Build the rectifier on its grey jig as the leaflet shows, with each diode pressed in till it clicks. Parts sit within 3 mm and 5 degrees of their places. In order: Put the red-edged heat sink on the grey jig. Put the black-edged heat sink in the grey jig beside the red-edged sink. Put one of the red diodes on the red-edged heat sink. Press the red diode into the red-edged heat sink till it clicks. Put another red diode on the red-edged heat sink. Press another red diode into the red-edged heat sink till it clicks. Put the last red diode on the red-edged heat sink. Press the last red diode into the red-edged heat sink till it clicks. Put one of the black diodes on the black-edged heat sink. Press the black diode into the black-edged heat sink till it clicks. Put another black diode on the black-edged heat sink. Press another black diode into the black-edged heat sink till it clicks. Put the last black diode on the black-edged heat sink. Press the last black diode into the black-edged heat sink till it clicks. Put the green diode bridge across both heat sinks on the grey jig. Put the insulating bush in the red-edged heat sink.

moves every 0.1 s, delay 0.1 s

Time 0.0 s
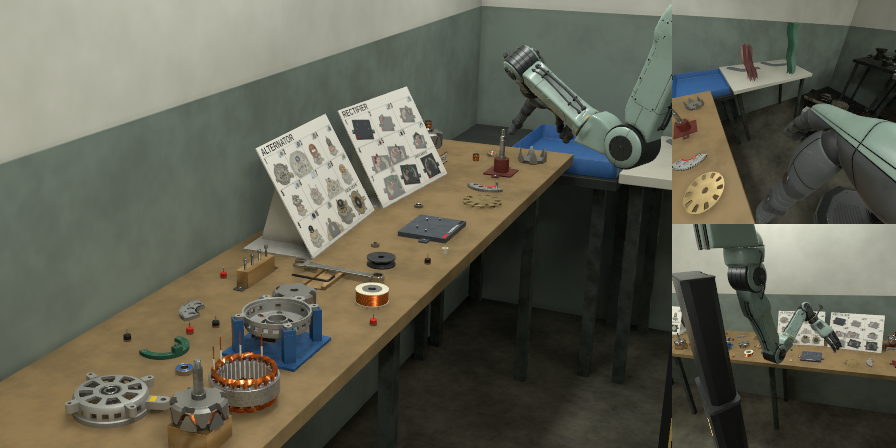C518 R633654906484587547597506523115t519487648i527625649m505626650r484626645e667640812

hold
Rm500498500
Ri497500500m500477498r500488501
Ri495500500m501448482r500451492
Ri493500499m502435455r502429465
Rm502452449r503438437
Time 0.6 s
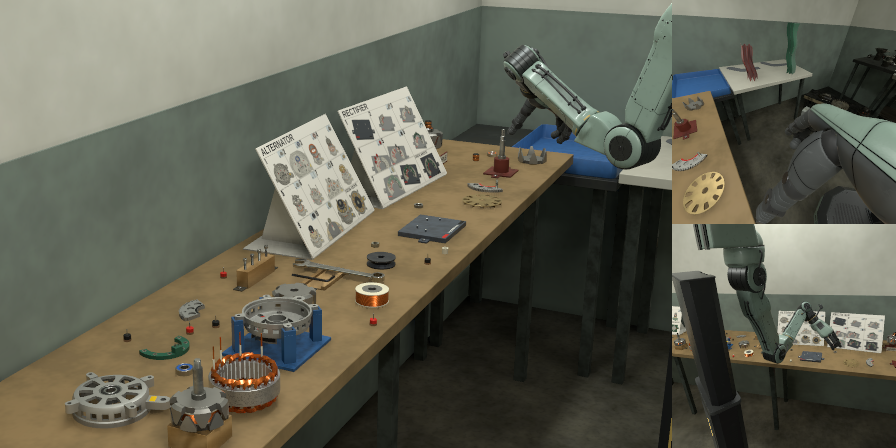C518 R633654906484587547597506523107t519487648i525625649m505601647r484609646e667640812

Rm502478463r503470444
Rm501495485r501494468
Rm501498492
Rm500500494
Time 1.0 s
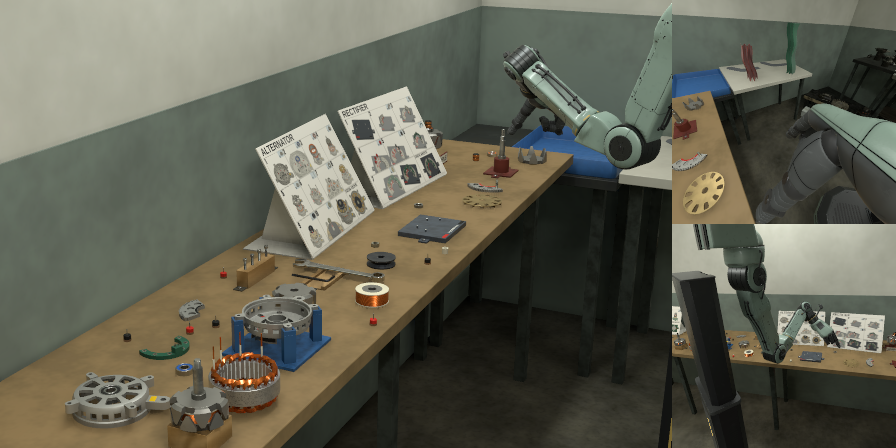C518 R633654906484587547597506523081t520487647i520621650m508553596r486548582e667640812

Rr500500499 B502500499
B508500496
B515500493
B523500490
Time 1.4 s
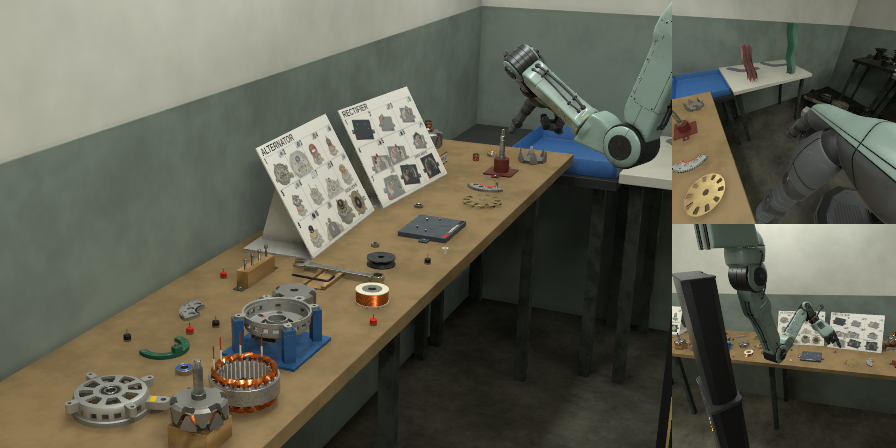C518 R634654907484587547597506522081t520487647i520621650m508553590r486548580e667640814

B530500486
B537499482
B543499480
R501500501 B549499479
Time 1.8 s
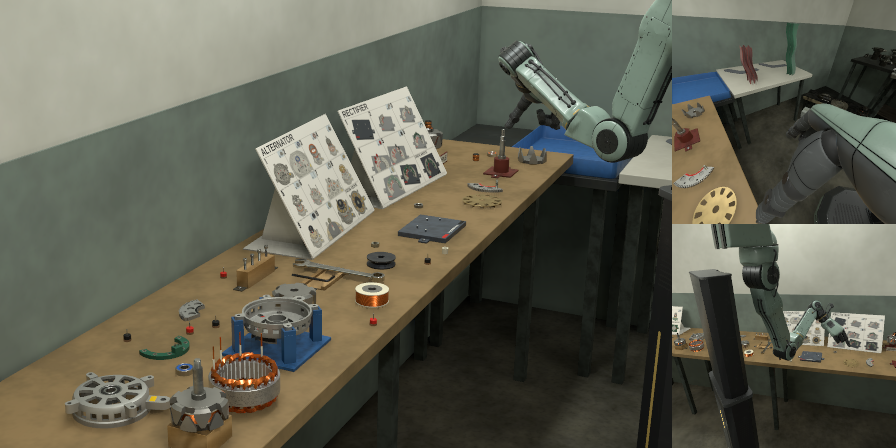C518 R635654925486587548598506517081t520487647i520621650m508553590r486548580e664640827

B553499477
B556499475
B559499473
B561498472
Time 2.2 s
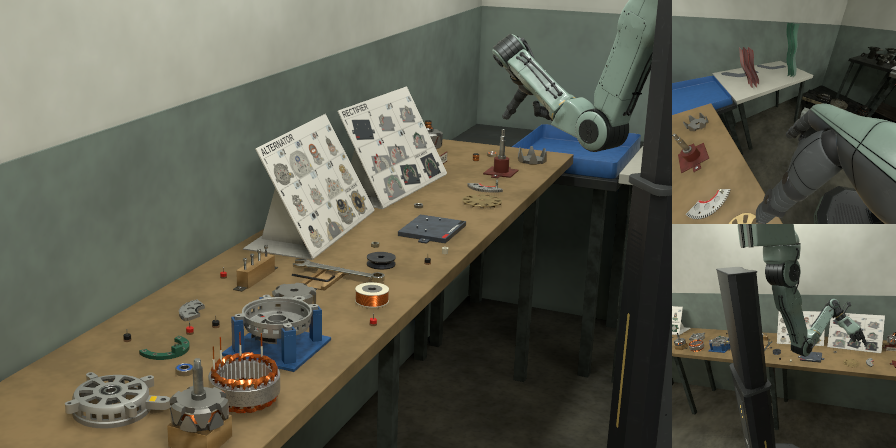C518 R638654952490587548599506510081t520487647i520621650m508553590r486548580e660640851

B562498471
B562498473
B560498474
B558499475
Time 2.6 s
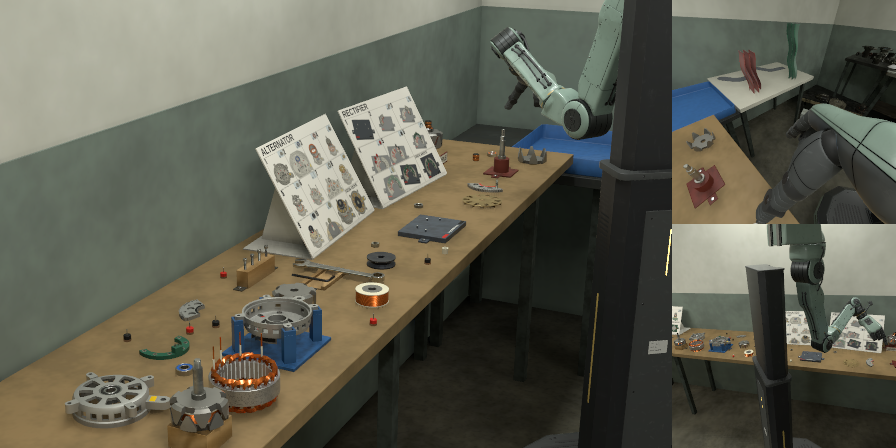C518 R645654982494587549600506501081t520487647i520621650m508553590r486548580e658640880

B555499476
B551499476
B546499478
B541499482
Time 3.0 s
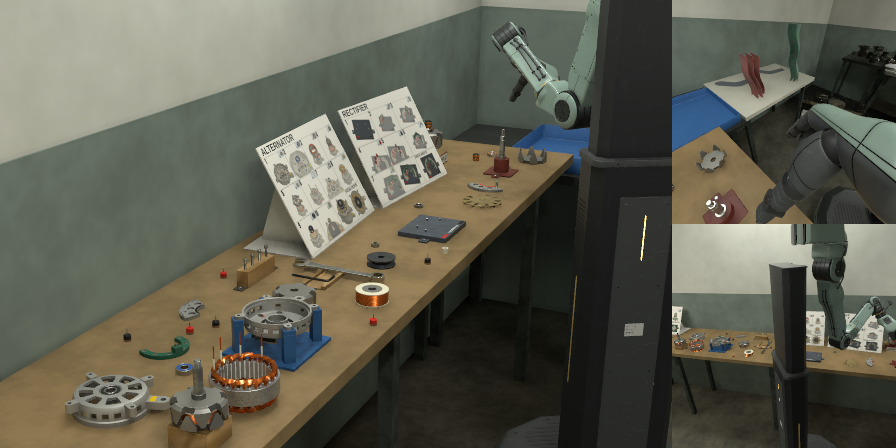C518 R652654999498587549600506494081t520487647i520621650m508553590r486548580e658640906

B535499485
B528499488
R499499498 B521500492
B513500495
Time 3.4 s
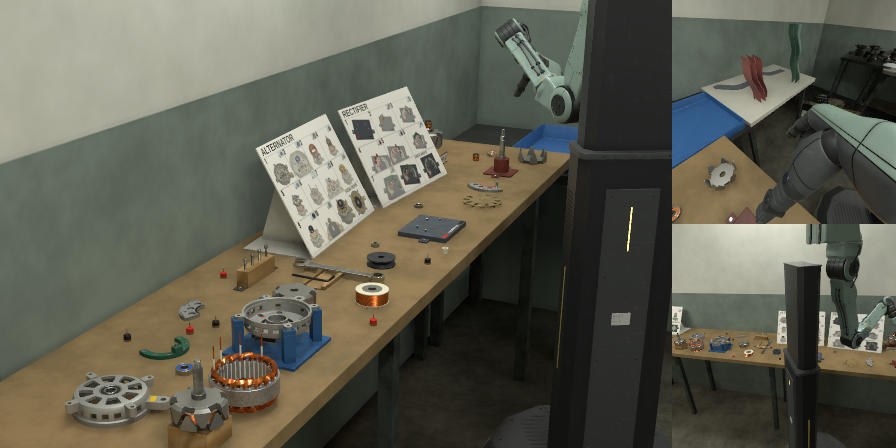C518 R658654999500587549599506489081t520487647i520621650m508553590r486548580e659640922

hold
hold
hold
hold
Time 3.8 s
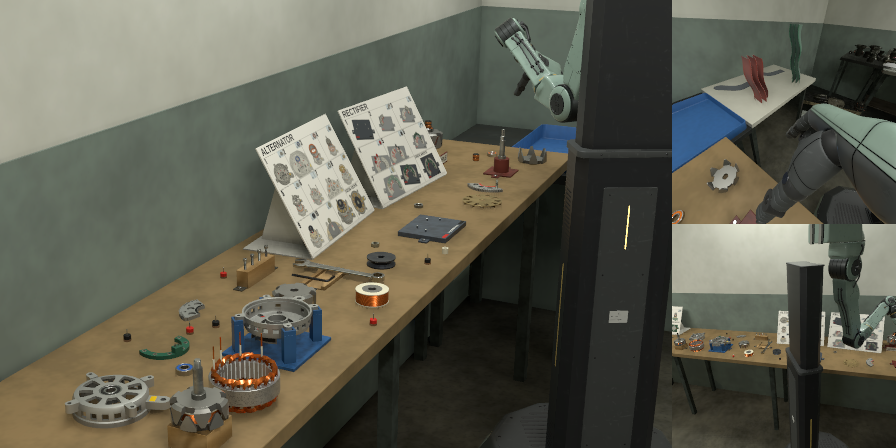C518 R659654999500587549599506488081t520487647i520621650m508553590r486548580e659640926

hold
hold
hold
hold
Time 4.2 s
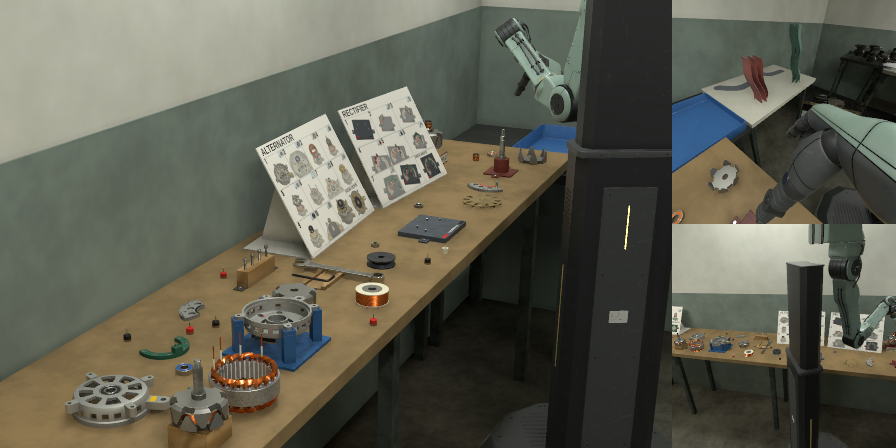C518 R659654999500587549599506488081t520487647i520621650m508553590r486548580e659640926

R499500498500499500500t500501500i499500500
R498501498500497500500t500504501i500496500
R496504497499494500500t500508501i500493500
R495506496499491500500t500510501i500490500
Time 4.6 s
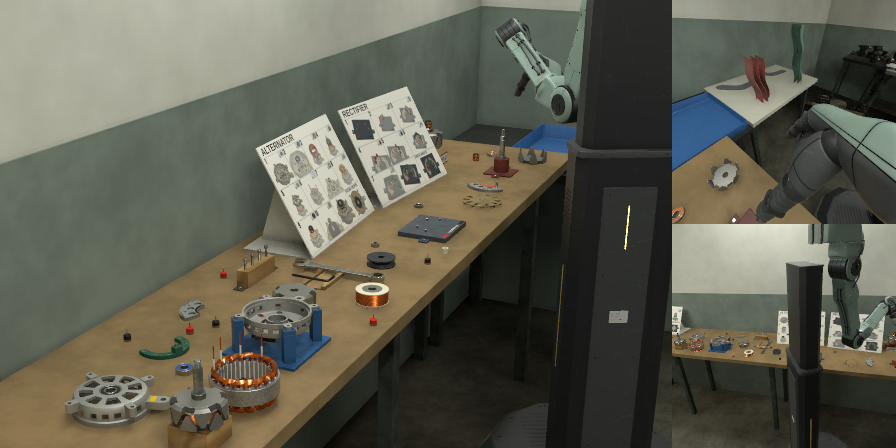C518 R658654999499587549599506492077t520489648i520618650m508553590r486548580e660640925

R494507495499488500500t500511501i500490500
R493508494499487500500t500511500i500490500
R493509494499485500500t500511500i500490496
R492511494498483499500t500510499i500489490
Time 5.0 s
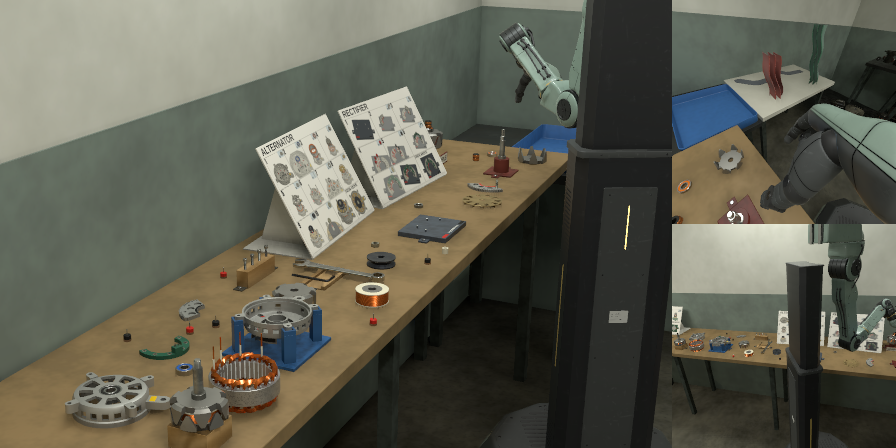C518 R655657999491588547600506507059t520501649i520606650m508553590r486548580e662642919

R492511494498482499500t500508496i501490485
R493509494498481500500t500510489i502491484
R494509494499481500500t501511482i501497492
R494509494499482499500t502509483i501498495
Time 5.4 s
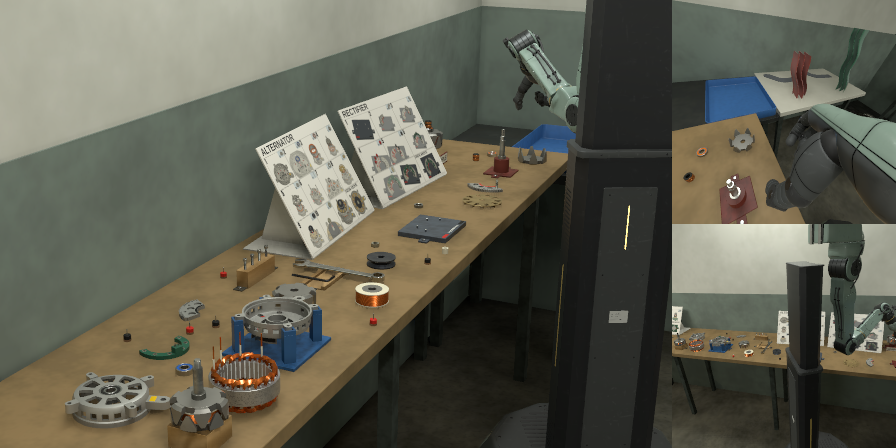C518 R651662999479590539593506538036t520516642i521590633m508553590r486548580e666644910

R493508495499482499500t501504490
R493508496499482499500t500500501i501498499
R494508496499482499500t500503502i501495498m500500497r500500498
R494508496499482499500t500500501i500499500m500499500r501500500
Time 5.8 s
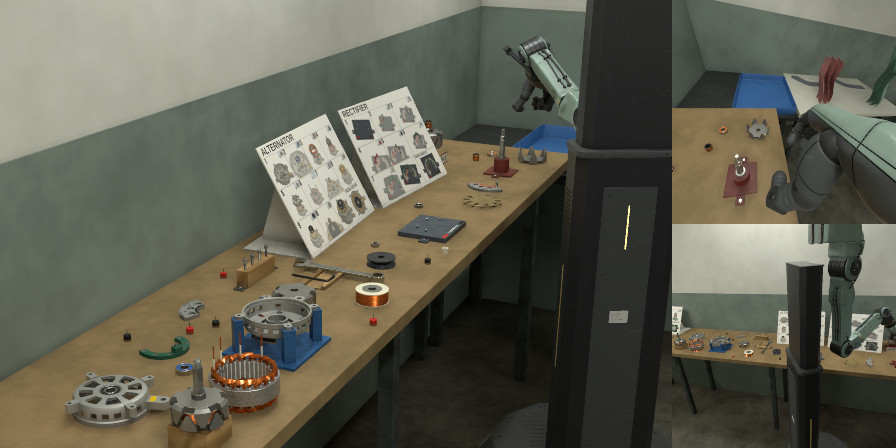C518 R647666999471591530578505562030t521522631i522589630m508553590r486548580e670645903

R494507496499482499500t500501497i499501500m500500501
R494507496499482498500t500499497i499503501r500500501
R494508496499482498500
R494508496499482499500
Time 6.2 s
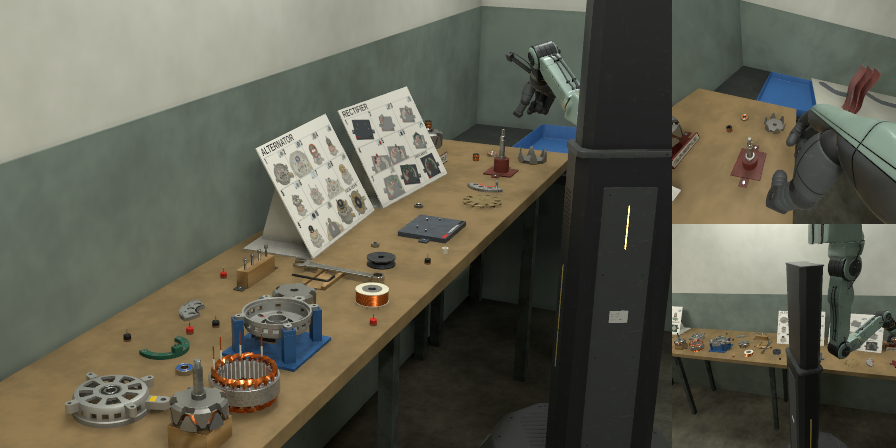C518 R644670999467592519558504581029t522523629i522589630m508553590r487548580e672645899

R494507497500482499500
R494506497500482498500
R494507496499482498500
R494507496500482499500
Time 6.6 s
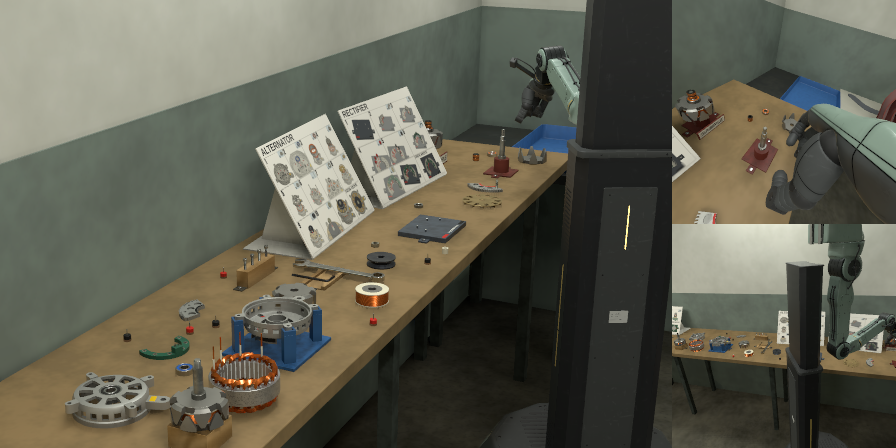C518 R642673999466594508533504594029t522523628i522589630m508553590r487548580e672645897

R494507497500482499500
R494507497500482498500
R494506497500482498500
R494506496500482498500
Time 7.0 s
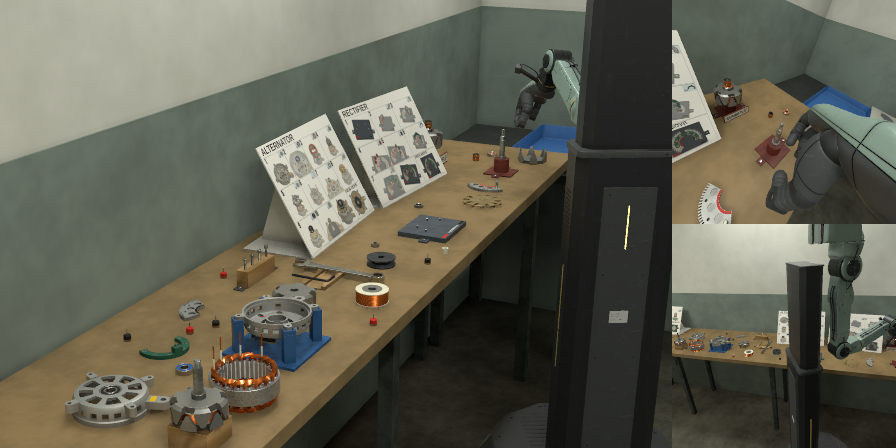C518 R639676999467594499505503600029t522523628i522589630m508553590r487548580e672645899

R494506496500482498500
R494507497500482498500
R493507497501482499500
R493507497501482499500
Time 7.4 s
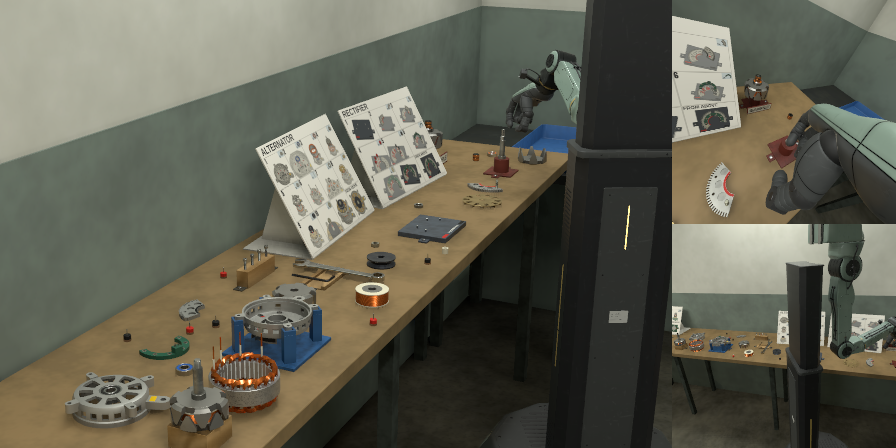C518 R636679999472596490477503597029t522523628i522589630m508553590r487548580e672645902

R494506496501482498500
R494506496501482498500
R495505497500486499500
R497503498500491500500
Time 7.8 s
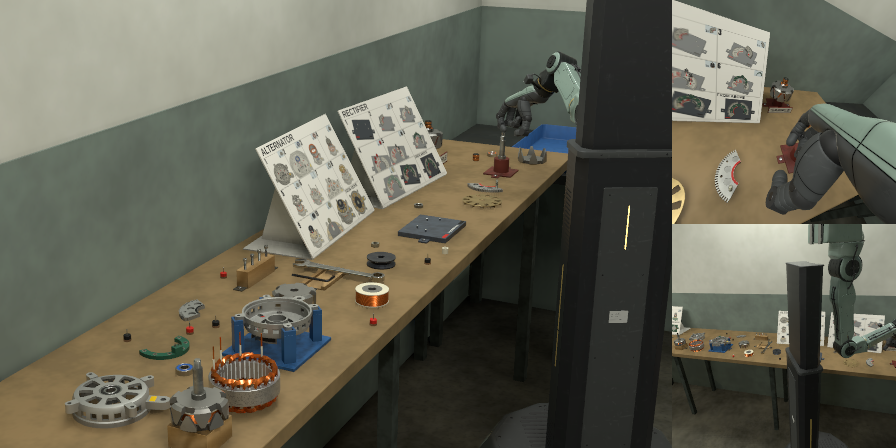C518 R633682999478596485452503587029t522523628i522589630m508553590r487548580e671644907

R498501499500495500500
hold
R500500500
hold
hold
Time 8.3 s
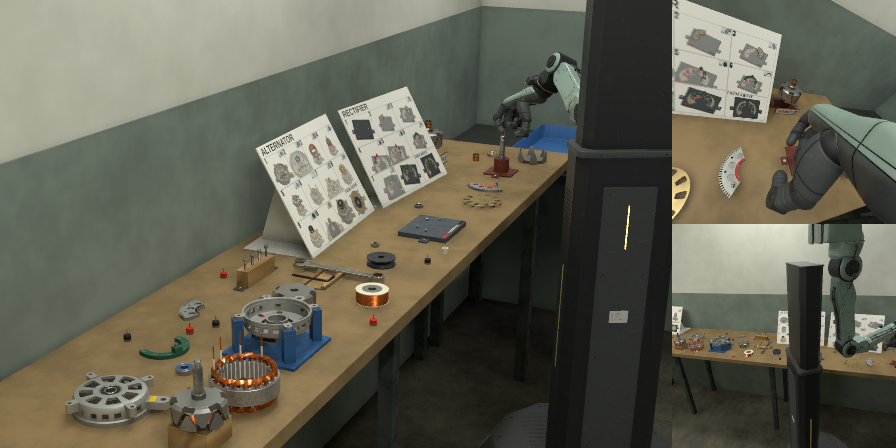C518 R633683999479596484446503584029t522523628i522589630m508553590r487548580e671644909

R499501499500497500500
R497503498501492499500
R495505498501487499500
R494506497501484499500
R494507496502482499500
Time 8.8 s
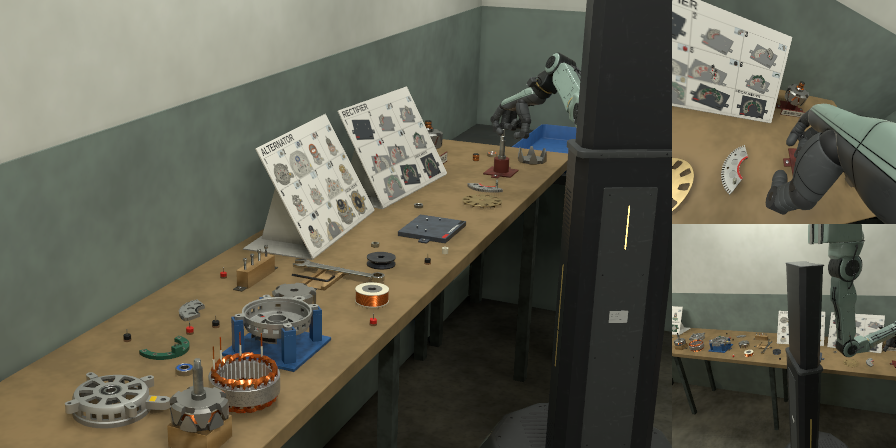C518 R632684999482597483439503579029t522523628i522589630m508553590r487548580e671644911

R493507496502482499500
R493507496501482499500
R494506495501482499500
R494506495501482499500
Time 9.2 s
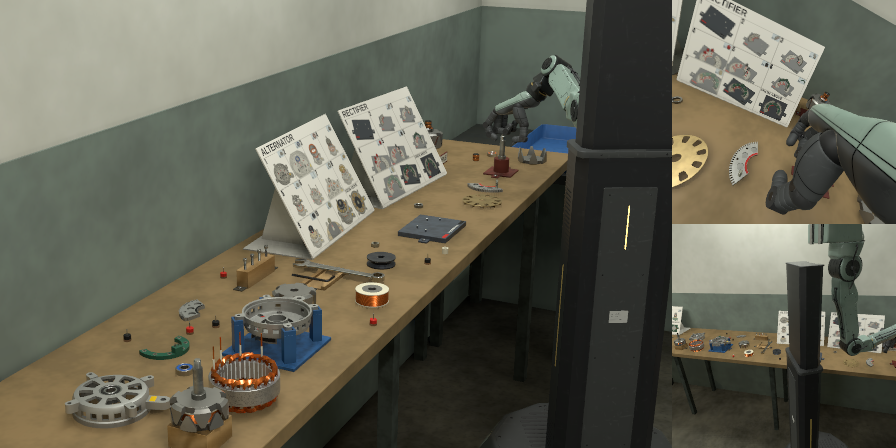C518 R629687999489598481418502557029t522523628i522589630m508553590r487548580e670643917

R493507496502483500500
R493507496502483500500
R493507496502482500500
R494507495502482500500
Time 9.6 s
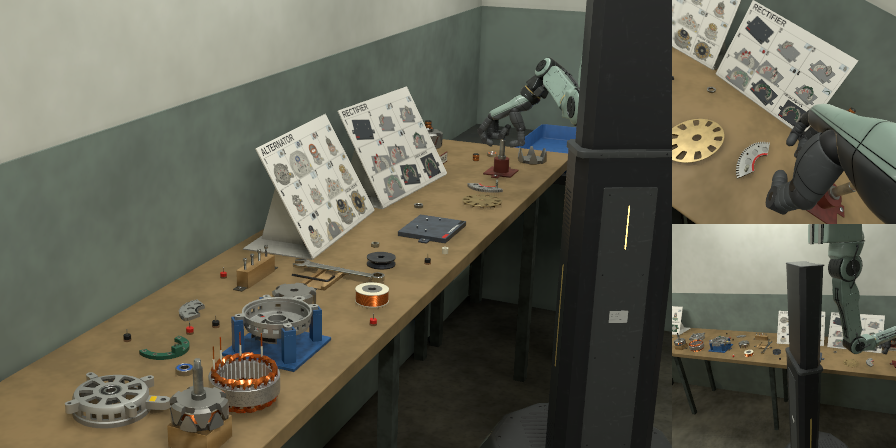C518 R626691999495598482405502532029t522523628i522589630m508553590r487548580e669642922

R494507495501482500500
R493507495501482500500
R493508495502483500500
R493508495502483500500
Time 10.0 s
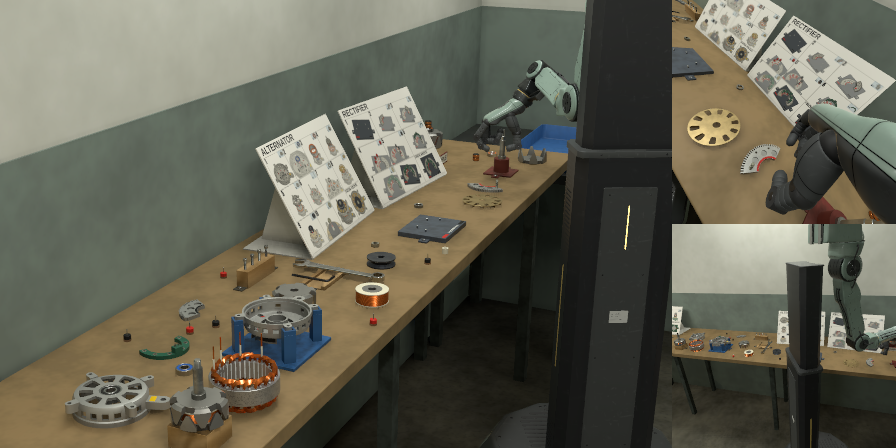C518 R624694999500599483400501508029t522523628i522589630m508553590r487548580e667640928

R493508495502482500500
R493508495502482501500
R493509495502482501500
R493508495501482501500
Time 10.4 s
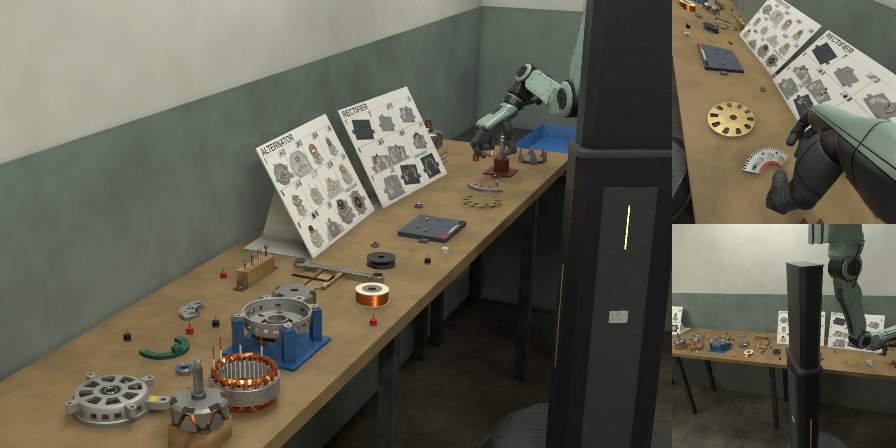C518 R621697998504599487402501480029t522523628i522589630m508553590r487548580e665638933

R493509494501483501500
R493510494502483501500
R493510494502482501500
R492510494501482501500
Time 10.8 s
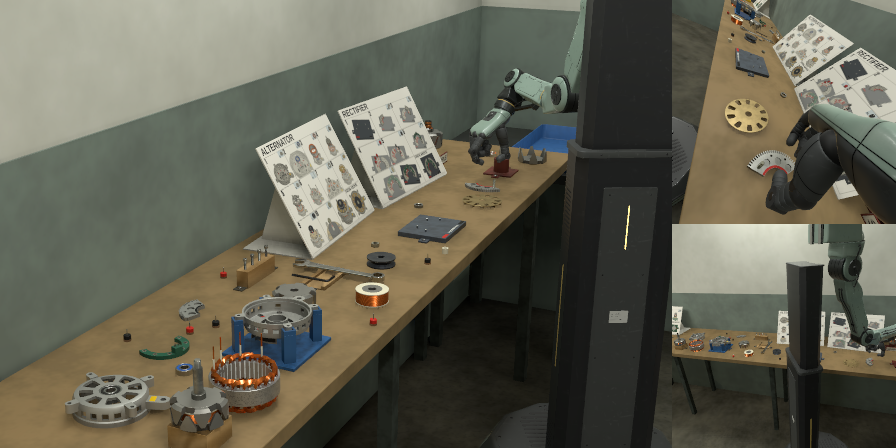C518 R618702995505600492413501451029t522523628i522589630m508553590r487548580e661636937

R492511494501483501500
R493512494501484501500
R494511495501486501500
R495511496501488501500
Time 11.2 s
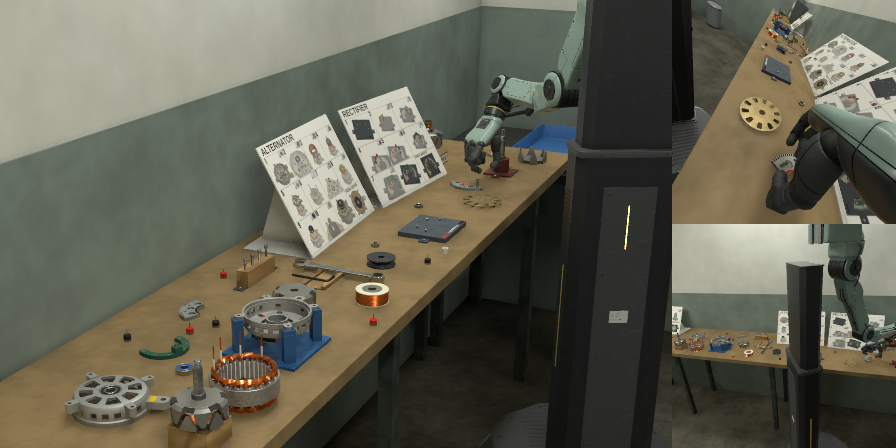C518 R614707993505600495429500430029t522523628i522589630m508553590r487548580e657633942

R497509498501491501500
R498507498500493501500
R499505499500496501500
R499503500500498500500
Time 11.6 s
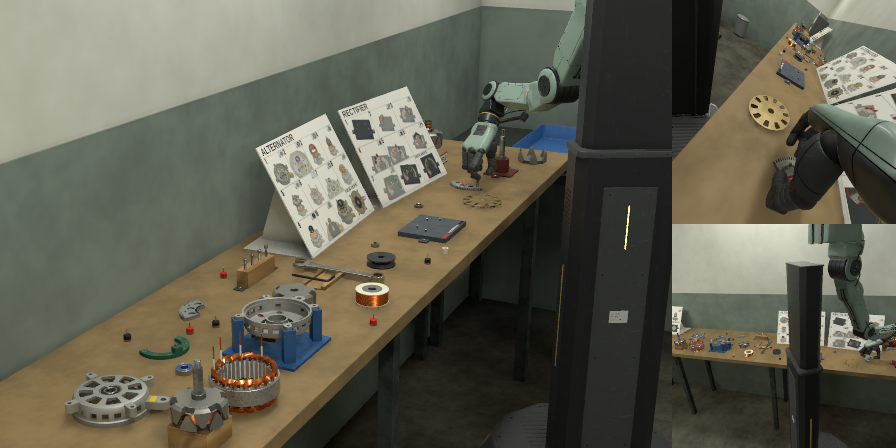C518 R612712992505600497441500420029t522523628i522589630m508553590r487548580e654631944

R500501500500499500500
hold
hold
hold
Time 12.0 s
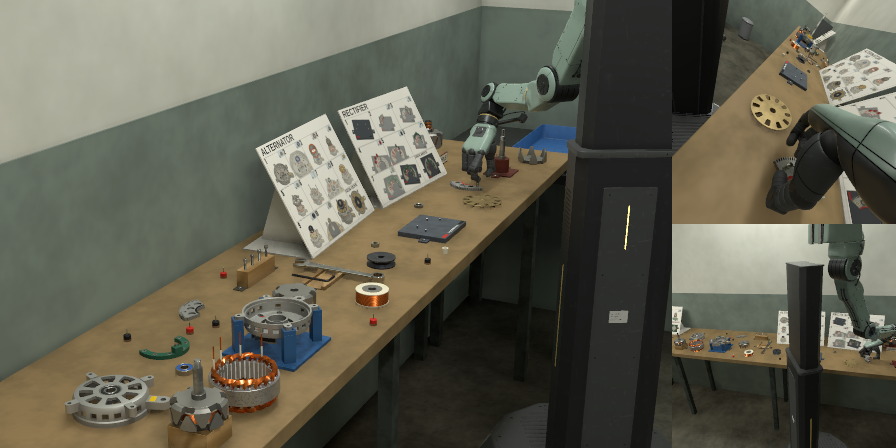C518 R612712992504600497442500418029t522523628i522589630m508553590r487548580e653631945

R499496500500501500500
R497492501500502500500
R491490505500505500500
R485490509500508500500
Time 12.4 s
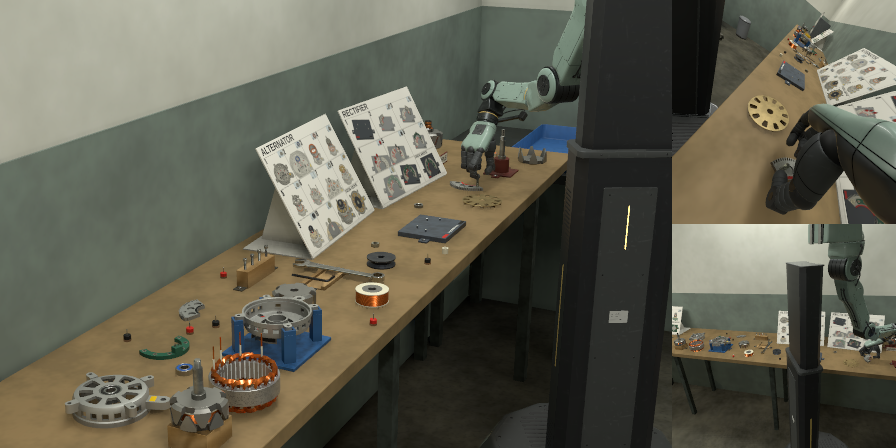C518 R611710992504600497440500420029t522523628i522589630m508553590r487548580e654631944

R479494512500511500500
R477499512500512500500
R479503511501511500500
R484506509501509501500
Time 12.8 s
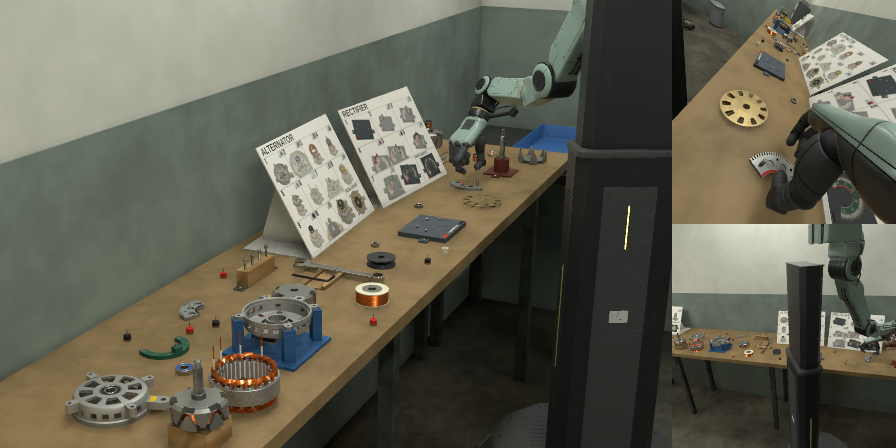C518 R603708997504600496429500429029t522523628i522589630m508553590r487548580e651629948

R490507506500506501500
R495507503500504501500
R498506501
R499503501
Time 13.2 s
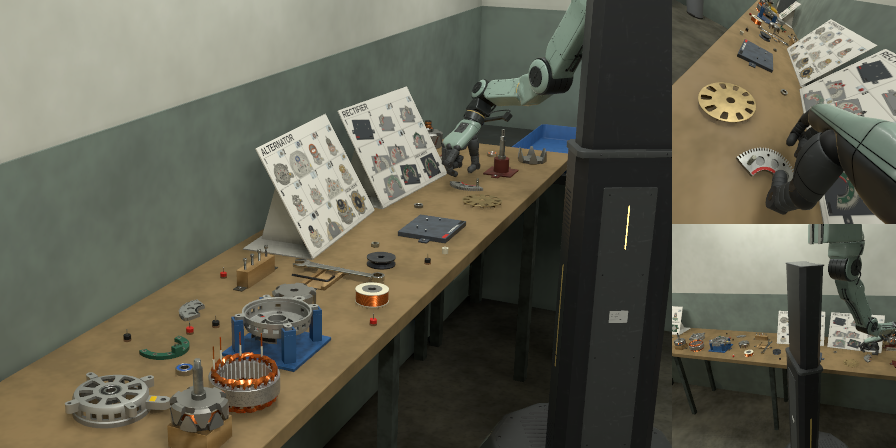C518 R598711999503600495422500437029t522523628i522589630m508553590r487548580e649627951

R500501500501500500500
hold
hold
R500500500
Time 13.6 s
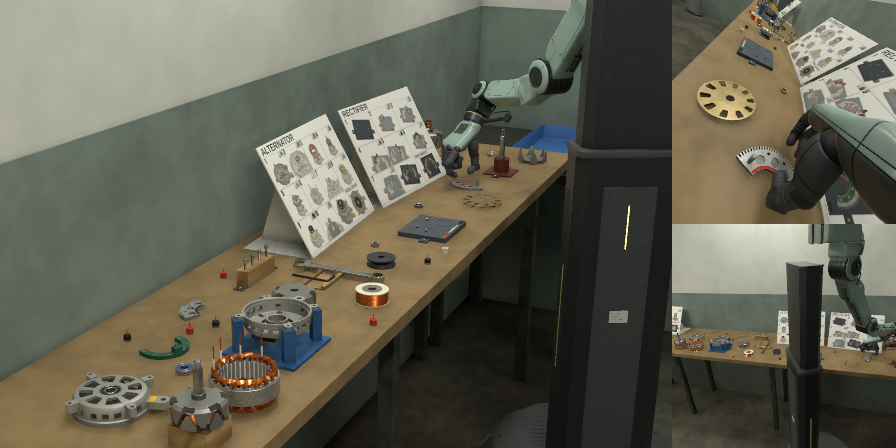C518 R598712999503600496422500437029t522523628i522589630m508553590r487548580e649627950

R500501500
R500504499500499500500
R500509499499498500500
R500514499499498500500
R500516499500498500500
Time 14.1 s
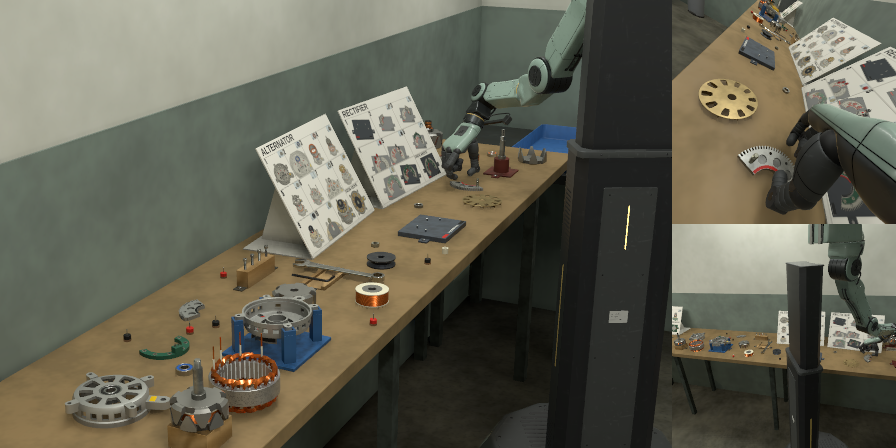C518 R598714999503600496423500436029t522523628i522589630m508553590r487548580e648625952

R500515500
R500511500
R500506500
R500504500
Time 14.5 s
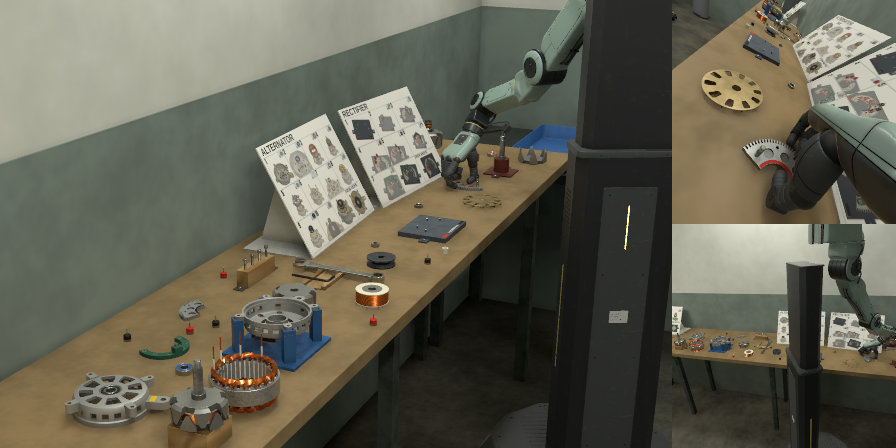C518 R598721999503600496424500435029t522523628i522589630m508553590r487548580e646621957

hold
hold
Rt500501500i500499501
Rt501504500i501496501
hold
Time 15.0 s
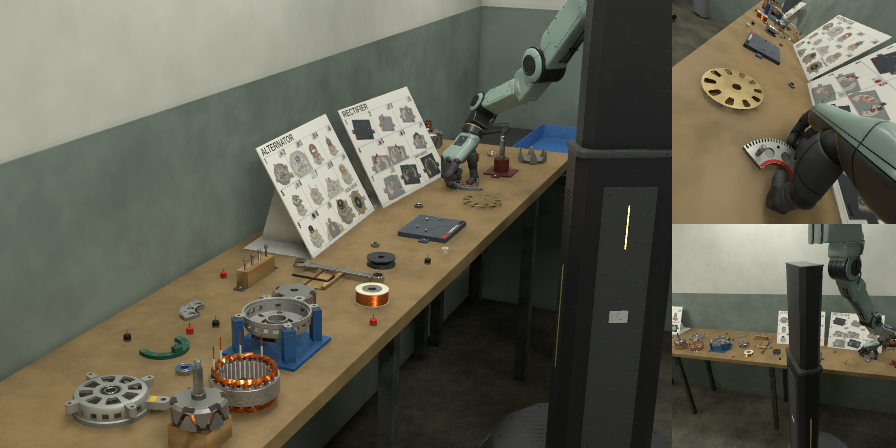C518 R598721999503600496424500435029t522523628i522589630m508553590r487548580e645620958

Rt500505500i500496501
Rt500504500i500496501
Ri500496501
Rt500502500i500496500
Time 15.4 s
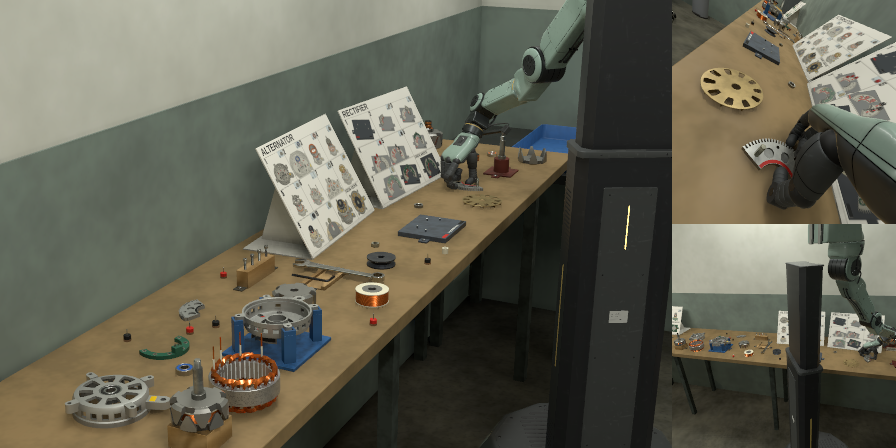C518 R598721999503600496424499435022t522528628i523585630m508553590r487548580e645620958

Rt500502500i500500501
Rt501503499i501496499m500500498r500500499
Rt501508497i502490497m500499496r500500496
Rt501513495i502485494
R501498500t501512496i502487495m500500496r500500496
